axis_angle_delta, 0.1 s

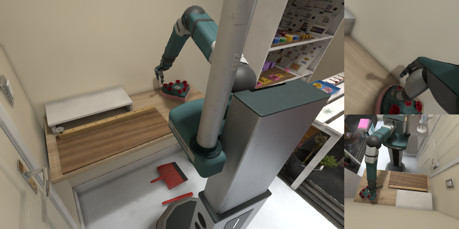R 750 -19 120, 2 -10 -99, 100 9 1, 26, tips 15 19 124, 16 75 126, 6 43 74. Base. Camera -331 417 734, 70 -36 -61, -41 -91 6

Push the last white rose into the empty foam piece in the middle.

position: -2.5 6.5 0.0; rotation: -0.23 0.03 0.97 8.7; gripper: 2.5; thumb: 0.0 0.1 0.0; index: 0.0 0.0 0.0; middle: 0.0 0.0 0.0
